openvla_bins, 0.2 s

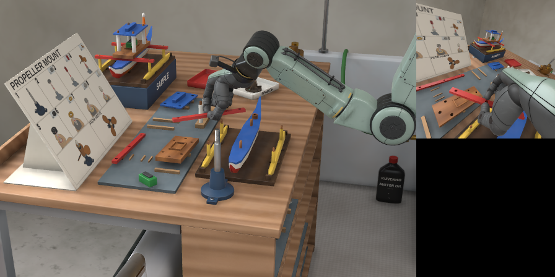R 2 -55 1749, -32 89 32, -24 -41 88, 2, tips 22 40 128, 24 68 131, 8 54 76, -13 52 68. Base. Camera 804, -1 -91 -42

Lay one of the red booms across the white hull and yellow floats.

144 132 115 127 152 140 0 128 128 128 128 128 128 128 128 128 128 128 128 128 128 128
